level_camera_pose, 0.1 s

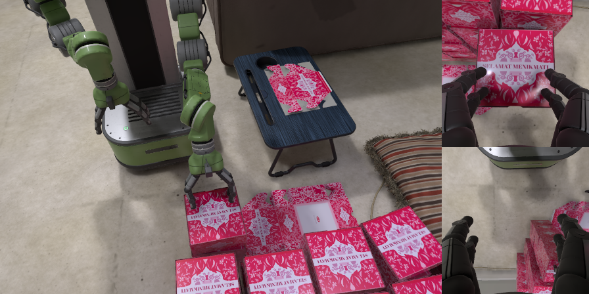R -325 684 635, 0 100 0, 98 0 22, 126, tips 18 -74 147, 18 74 147, -18 74 147, -18 -74 147. L -62 786 424, 8 87 -49, -99 0 -17, 90, tips 18 53 147, 18 -53 147, -18 -54 147, -18 53 147. Camera 1214, -4 79 61, 100 4 0
R419671409500600500598500522126t500500500i500500500m500500500r500500500 L485697356508587451401500483090t500500500i500500500m500500500r500500500

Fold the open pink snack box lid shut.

L486685357508587451401500483113t500513500i500487500m500487500r500514500
